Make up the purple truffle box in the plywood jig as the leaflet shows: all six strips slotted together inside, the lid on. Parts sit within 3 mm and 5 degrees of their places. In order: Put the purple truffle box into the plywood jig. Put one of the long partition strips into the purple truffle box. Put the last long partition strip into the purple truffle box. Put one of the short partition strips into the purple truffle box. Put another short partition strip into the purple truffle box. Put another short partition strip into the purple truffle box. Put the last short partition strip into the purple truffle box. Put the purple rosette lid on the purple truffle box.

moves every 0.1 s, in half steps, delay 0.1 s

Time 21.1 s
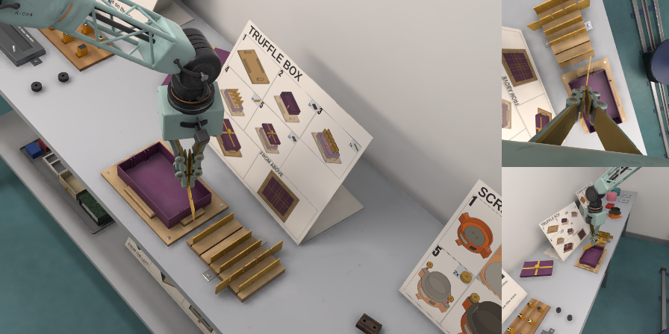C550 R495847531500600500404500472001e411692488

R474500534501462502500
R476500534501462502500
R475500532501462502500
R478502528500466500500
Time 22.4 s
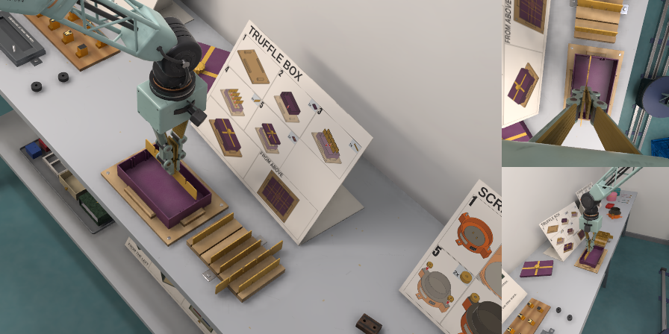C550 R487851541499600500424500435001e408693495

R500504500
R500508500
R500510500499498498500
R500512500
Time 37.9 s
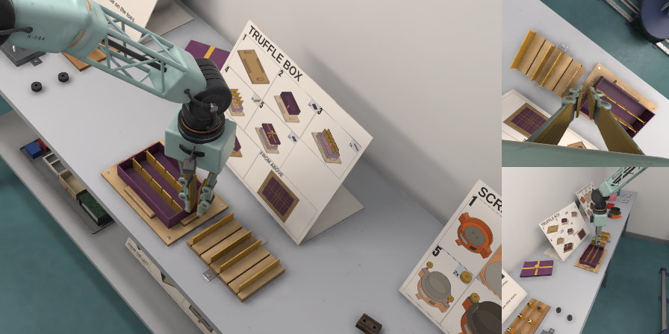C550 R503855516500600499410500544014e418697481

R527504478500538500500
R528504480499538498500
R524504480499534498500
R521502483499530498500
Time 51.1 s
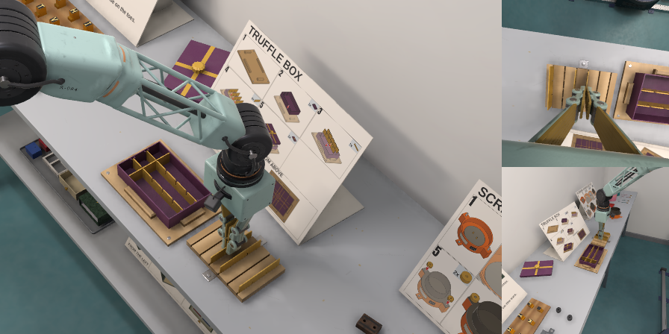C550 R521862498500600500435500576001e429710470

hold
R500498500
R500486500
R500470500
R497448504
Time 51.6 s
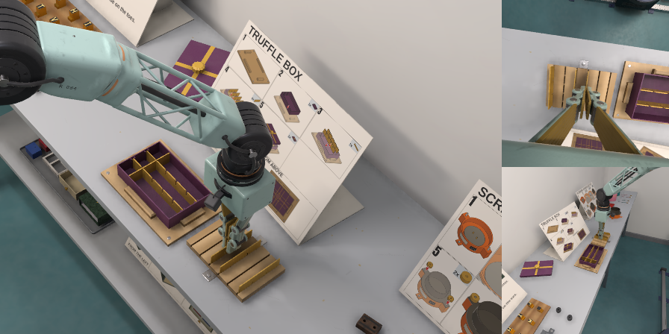C550 R522859498500600500435500576001e428708470

R493436508
R478442524
R462460542
R444484560
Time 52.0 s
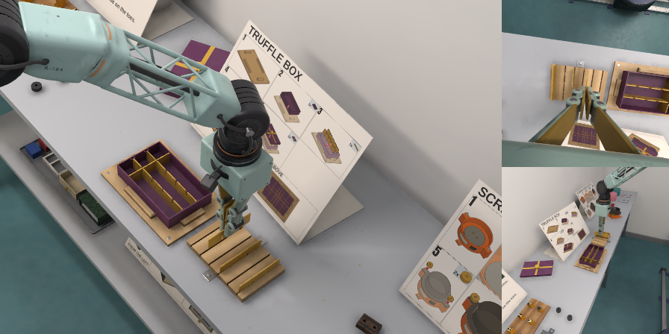C550 R517848503500600500435500576001e423699472

R433494569
R426500577
R424500578
R425500580
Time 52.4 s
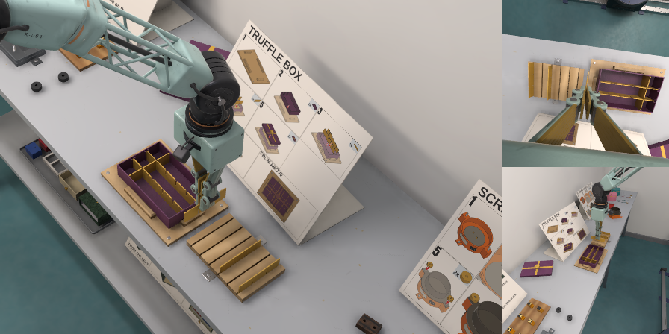C550 R502847519501600499435501576001e414693481

R425500580
R426500577
R430500571
R444504560
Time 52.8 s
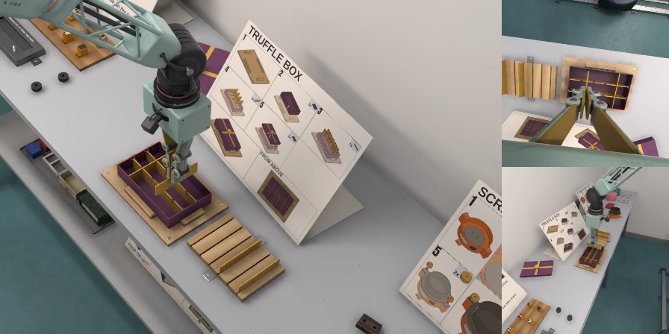C550 R487847535501600499435501576001e406689491

R458510547
R475518527
R489522510
R498516501
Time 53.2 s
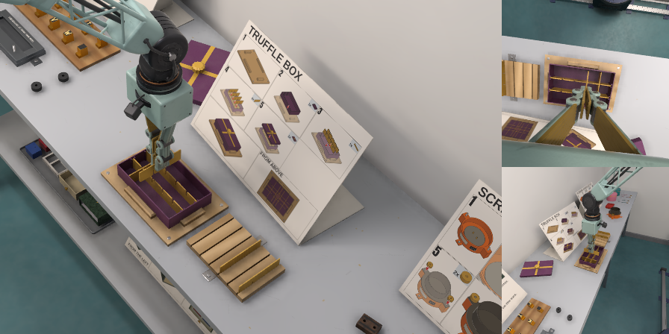C550 R481850542500600499435501576001e404689496

hold
hold
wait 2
R500502500
R497504499
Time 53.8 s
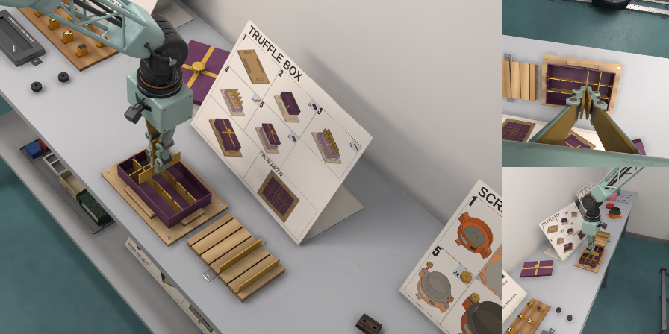C550 R481851542500600500435500576001e404690496

R499508498498500501500
R500510500
R501512502
R500512500
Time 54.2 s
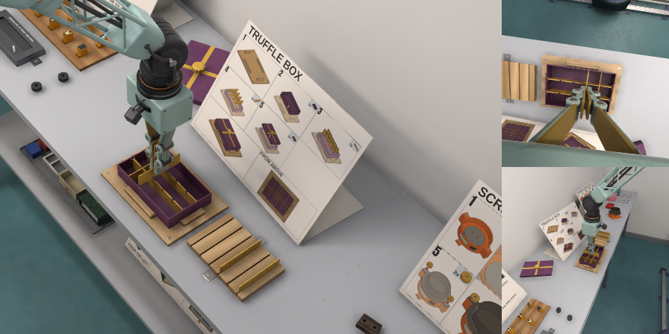C550 R481853542499600499435500576001e405691497

R500512500
R500512500
R500510500
R500510500
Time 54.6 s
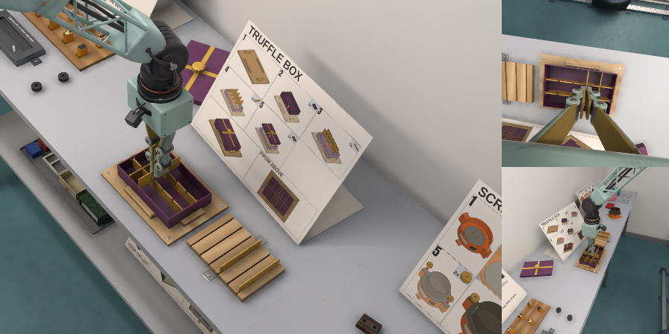C550 R481856542499600499435500576001e406693497

R500512500
R500512500
R499512498
R499512498
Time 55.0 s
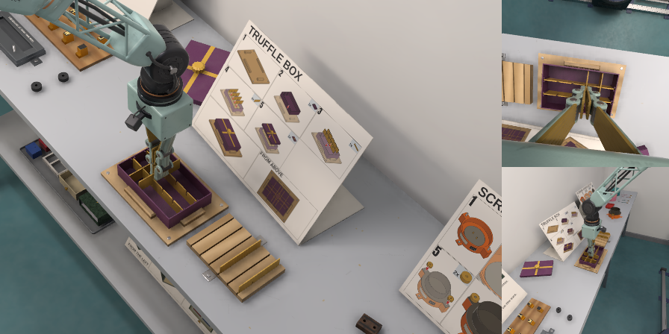C550 R481858542499600499435500576001e407694498

R500512500
R500512500
R500510500
R500506500
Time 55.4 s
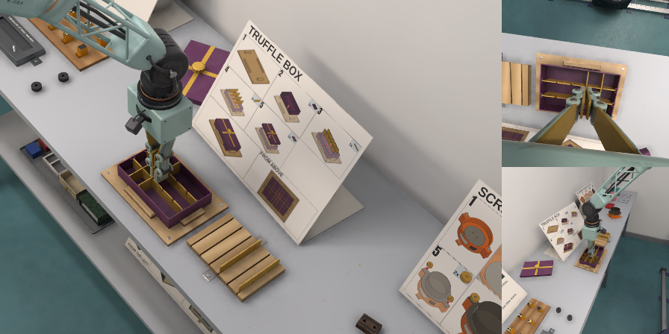C550 R481861542499600499435500576001e408695498

hold
hold
hold
R500502500500500500510
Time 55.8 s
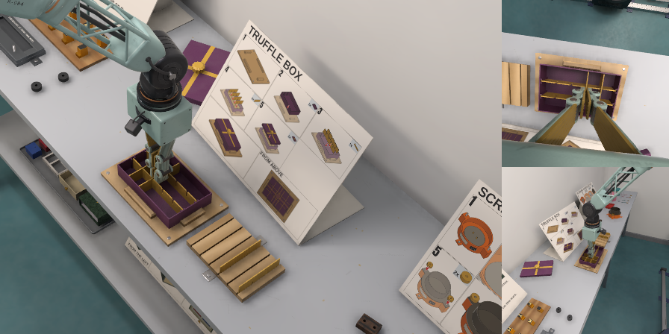C550 R481861542499600499435500576001e408695498

R500502500500500500508
hold
hold
hold
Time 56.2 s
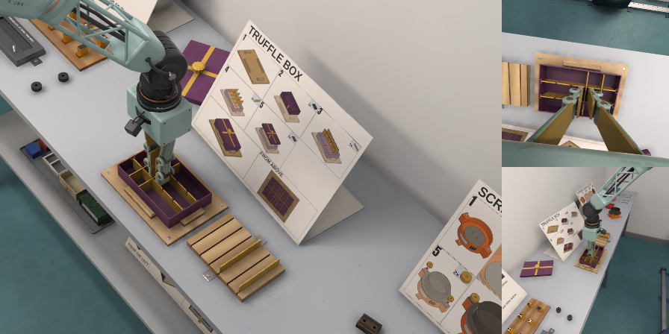C550 R481861542499600499435500576014e408695498

hold
R500492500
R500478500
R503464496
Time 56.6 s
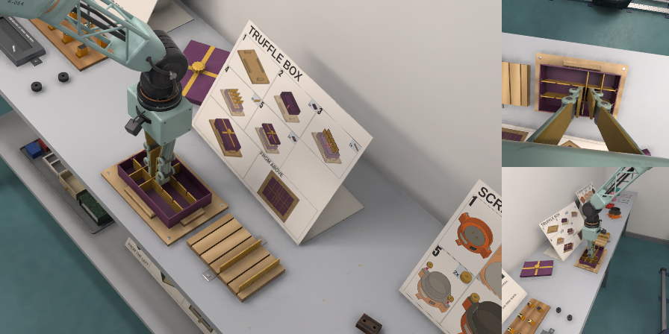C550 R481859542499600499435500576014e407694498

R509456491
R523464478
R537482460
R553500444
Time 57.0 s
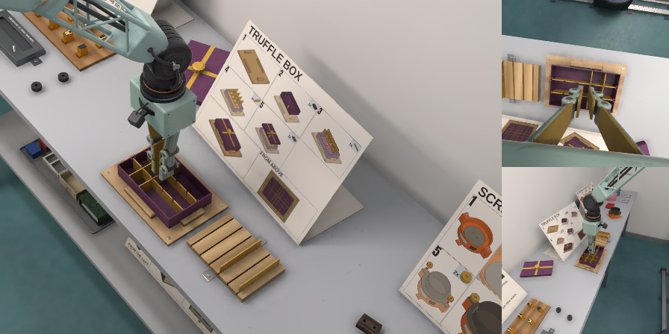C550 R485852537500600499435500576014e407691493

R567506431
R574506423
R577508419
R575508420
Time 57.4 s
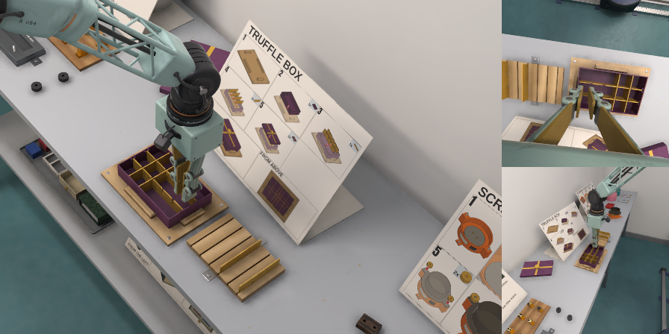C550 R500853521498600499435499576014e416696484

R575506420501500497500
R573506421
R575508420
R569506427
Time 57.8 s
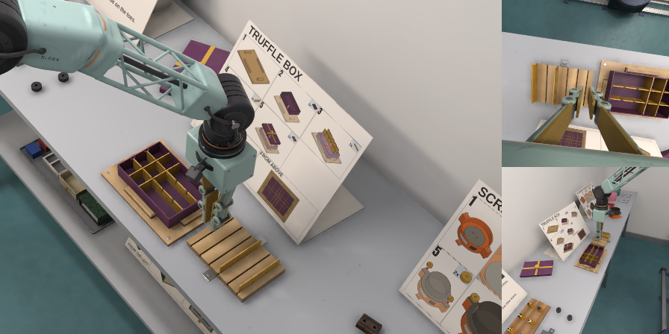C550 R515854504498600500435499576014e425703473

R560506436498500496500
R546506452
R531504468
R516502483
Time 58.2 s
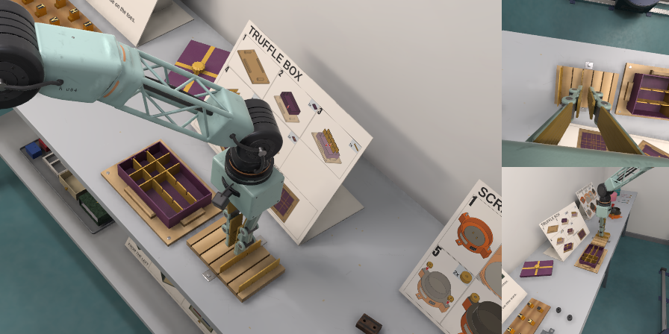C550 R526855493498600500435499576014e430709466

R506500495
hold
R500500500
hold
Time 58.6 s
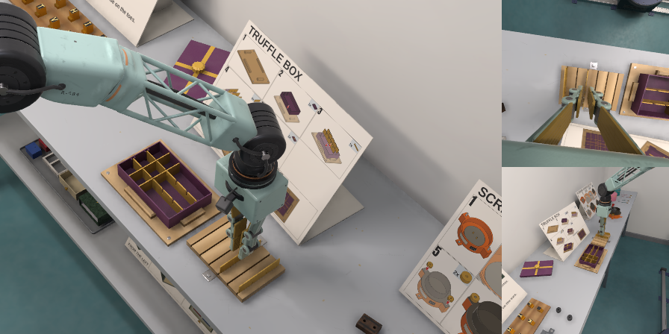C550 R526856493499600500435500576014e430709466

R500508500
R500520500
R500530500
R500532500
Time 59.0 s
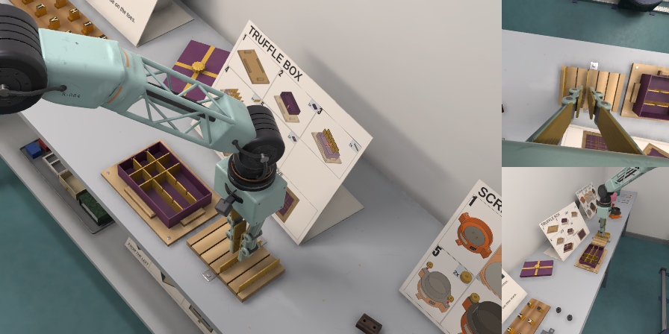C550 R526859492500600500435500576014e431711467

R498524501
hold
hold
hold
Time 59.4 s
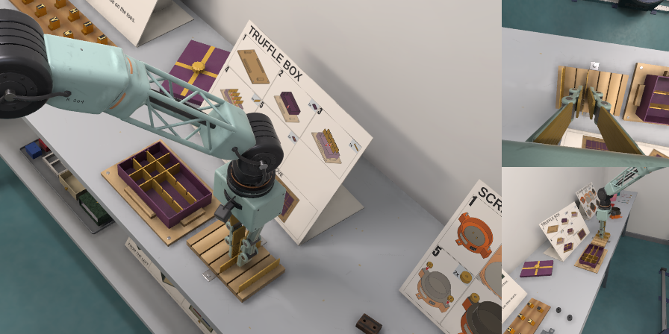C550 R526862493500600500435500576014e432712467

R500500500500500500486
hold
hold
hold
hold
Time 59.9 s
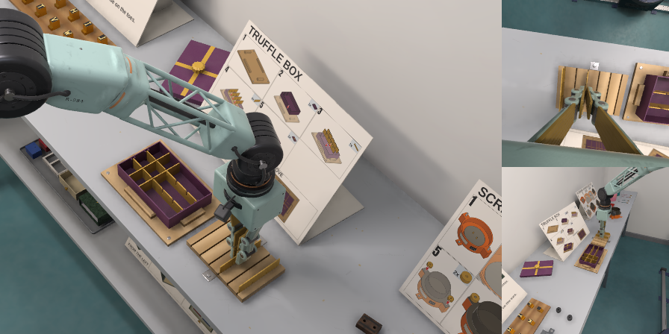C550 R526862493500600500435500576001e432712467

hold
R500494500
R500480500
R501460502
R497440504
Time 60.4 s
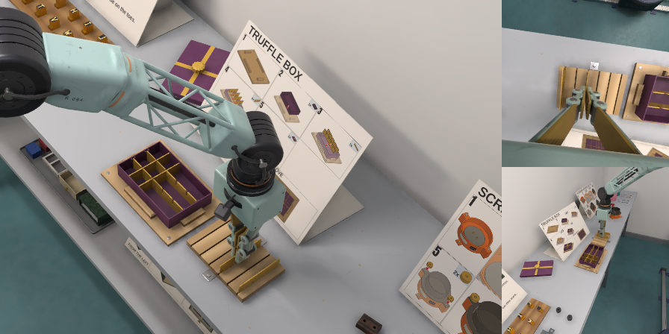C550 R526859493500600500435500576001e431710467

R486438513
R470448530
R455472550
R441488563
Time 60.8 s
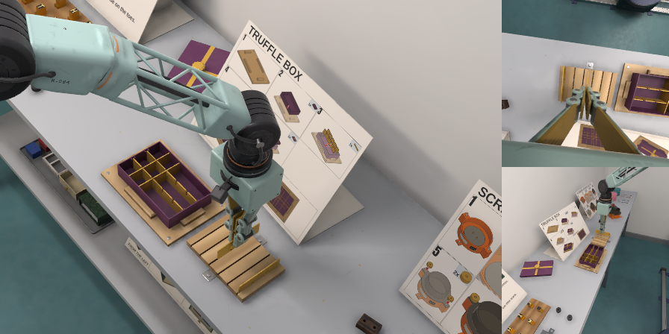C550 R522848497501600500435500576001e424701469

R434498571
R428500576
R425498580
R426498577
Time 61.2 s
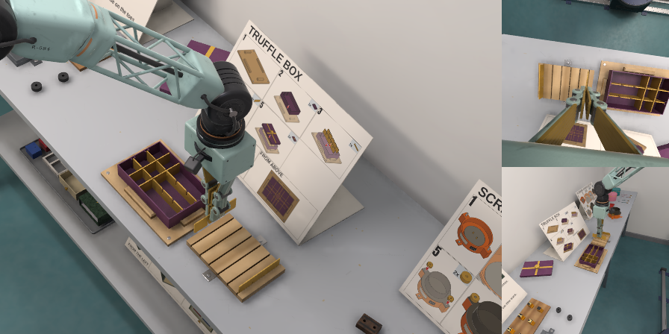C550 R508847512501600499435501576001e416694479

R427500575
R431500573
R439502567
R450506553
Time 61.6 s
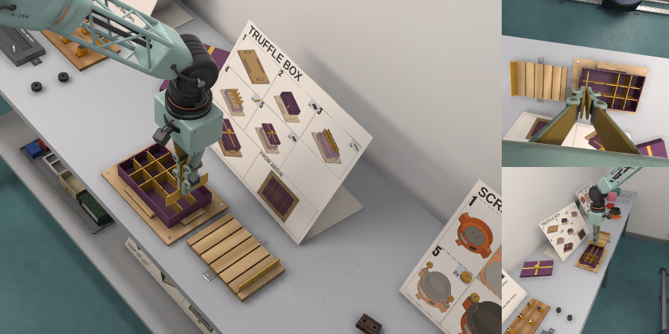C550 R493847528501600499435501576001e408690488

R465516534
R482522518
R496520506
hold
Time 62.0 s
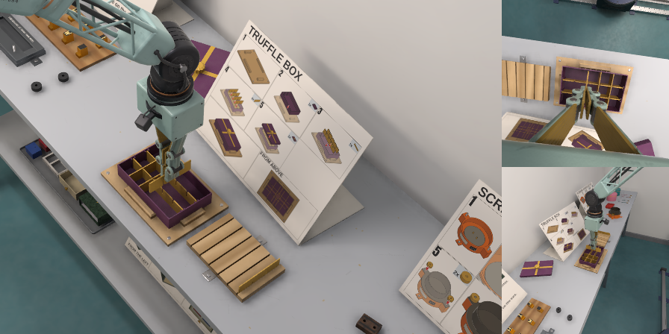C550 R487851535500600499435501576001e408691492

hold
hold
hold
R497502499
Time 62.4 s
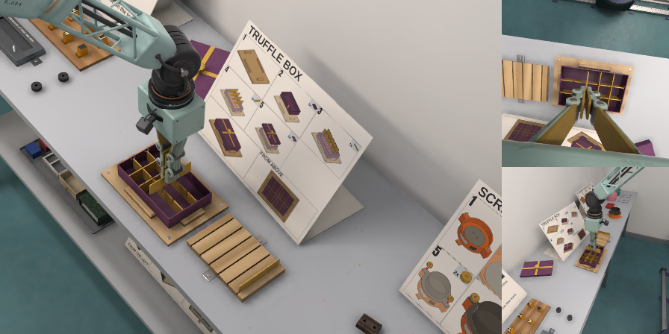C550 R487851535500600500435500576001e408691492

hold
R499506498
R500508500
R500512500
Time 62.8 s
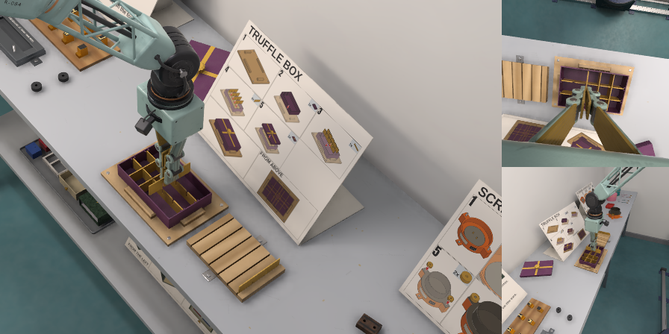C550 R487852535500600500435500576001e408691492

R500512500
R500512500
R500512500
R500510500
